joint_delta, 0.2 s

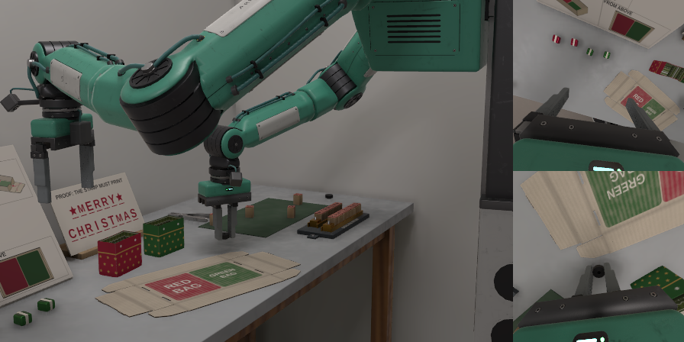R joints 41 31 -79 91 47 -75 -78, 495 -137 45, 1 0 -100, 66 75 0, 22. L joints 41 42 -46 95 56 -98 36, 594 304 233, 0 0 -100, 0 -100 0, 110. Torso joints 828. Base. Camera -117 1284 486, 35 -92 -19, -94 -35 -1

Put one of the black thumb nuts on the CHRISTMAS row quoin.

R473564515577490492568479 L500500500501500500501500 B500500500
